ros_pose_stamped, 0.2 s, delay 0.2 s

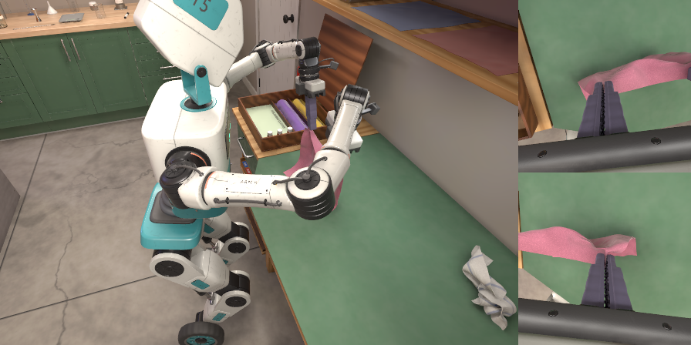R 467 -38 191, -1 24 -97, 24 -94 -23, 3. L 429 138 213, 12 -20 -97, 27 -94 22, 3. Base. Camera 215 -790 812, 2 75 -66, 100 -4 -1
right_pose: {position: {x: 0.4673, y: -0.0385, z: 0.1909}, orientation: {x: -0.985, y: -0.121, z: -0.008, w: 0.120}}
right_gripper: {position: 0.0029}
left_pose: {position: {x: 0.4291, y: 0.1385, z: 0.2131}, orientation: {x: 0.983, y: 0.140, z: 0.044, w: 0.107}}
left_gripper: {position: 0.0026}
base: {forward: 0.0000, left: 0.0000, turn_left: 0.000}

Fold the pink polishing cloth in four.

right_pose: {position: {x: 0.5036, y: -0.0274, z: 0.1661}, orientation: {x: -0.985, y: -0.120, z: -0.030, w: 0.121}}
right_gripper: {position: 0.0055}
left_pose: {position: {x: 0.4657, y: 0.1497, z: 0.1867}, orientation: {x: 0.983, y: 0.136, z: 0.064, w: 0.104}}
left_gripper: {position: 0.0057}
base: {forward: -0.0001, left: 0.0000, turn_left: 0.000}
